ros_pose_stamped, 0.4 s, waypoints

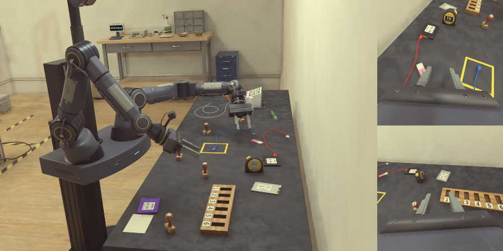R 584 -84 160, 70 47 -53, 56 -83 0, 44. L 547 420 79, 44 -57 -70, -79 -61 1, 44. Base. Camera 1287 -1220 733, -51 79 -33, 85 52 -6
right_pose: {position: {x: 0.5841, y: -0.0845, z: 0.1602}, orientation: {x: -0.836, y: -0.257, z: -0.464, w: 0.140}}
right_gripper: {position: 0.0437}
left_pose: {position: {x: 0.5467, y: 0.4199, z: 0.0785}, orientation: {x: 0.828, y: -0.403, z: 0.349, w: 0.173}}
left_gripper: {position: 0.0437}
base: {forward: 0.0000, left: 0.0000, turn_left: 0.000}

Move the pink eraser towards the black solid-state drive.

right_pose: {position: {x: 0.5839, y: -0.0846, z: 0.1602}, orientation: {x: -0.836, y: -0.257, z: -0.464, w: 0.140}}
left_pose: {position: {x: 0.5715, y: 0.4476, z: 0.0715}, orientation: {x: 0.892, y: -0.222, z: 0.382, w: 0.096}}
base: {forward: 0.0000, left: 0.0002, turn_left: 0.000}
